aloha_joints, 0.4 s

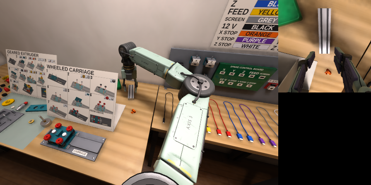R joints 22 101 -84 84 -79 98 48, 752 208 85, -1 0 -100, 27 -96 0, 54. Torso joints 605. Base. Camera 238 21 523, 73 18 -65, 24 -97 0
[0.377, 1.768, -1.457, 1.473, -1.379, 1.706, 0.844, 0.45, 0.605, 0.000, 0.000, 0.000]

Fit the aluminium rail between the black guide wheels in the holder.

[0.386, 1.734, -1.490, 1.500, -1.410, 1.665, 0.850, 0.45, 0.605, 0.000, 0.000, 0.000]
